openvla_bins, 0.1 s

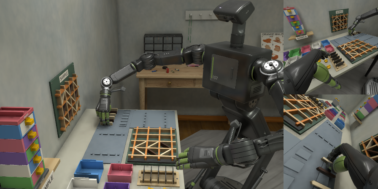R -198 155 1483, 1 95 32, -8 32 -94, 3, tips 15 37 124, 23 55 125, 5 55 125, -9 36 62, -21 40 53. L 192 242 932, -1 58 82, 97 21 -13, 96, tips 15 12 123, 21 -106 124, 4 -106 125, -13 -107 122, -28 -104 102. Base. Camera 731, -2 -92 -38

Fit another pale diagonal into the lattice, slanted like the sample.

128 124 127 128 128 128 0 128 128 128 128 128 128 128 128 128 128 128 128 128 128 128 128 128 128 128 128 128 255 128 128 128 128 128 128 128 128 128 128 128 128 128 128 128 128 128 128
